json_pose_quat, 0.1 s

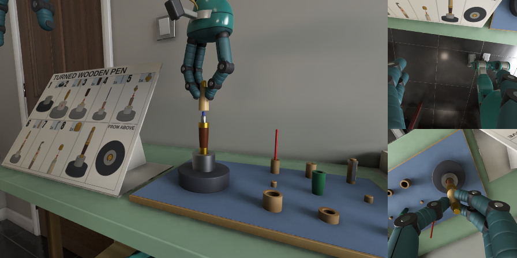R 508 143 969, 6 8 -100, 45 89 10, 4, tips 0 -11 144, 12 11 146, -12 10 146. L 351 390 1057, 0 0 -100, 0 -100 0, 126, tips 0 75 145, 12 -74 147, -12 -74 147. Head 22 7. Camera 177 34 941, 92 37 -12, 37 -93 0
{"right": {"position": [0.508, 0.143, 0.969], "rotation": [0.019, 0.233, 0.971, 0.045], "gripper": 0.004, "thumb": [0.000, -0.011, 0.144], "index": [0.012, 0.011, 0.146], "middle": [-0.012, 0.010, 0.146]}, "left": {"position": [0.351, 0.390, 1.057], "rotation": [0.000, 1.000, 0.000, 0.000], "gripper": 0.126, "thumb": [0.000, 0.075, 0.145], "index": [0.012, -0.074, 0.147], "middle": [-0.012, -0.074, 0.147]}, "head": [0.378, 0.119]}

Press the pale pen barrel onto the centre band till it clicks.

{"right": {"position": [0.508, 0.143, 0.958], "rotation": [0.018, 0.233, 0.971, 0.045], "gripper": 0.000, "thumb": [0.000, 0.006, 0.136], "index": [0.012, -0.001, 0.140], "middle": [-0.012, -0.004, 0.140]}, "left": {"position": [0.352, 0.390, 1.057]}}
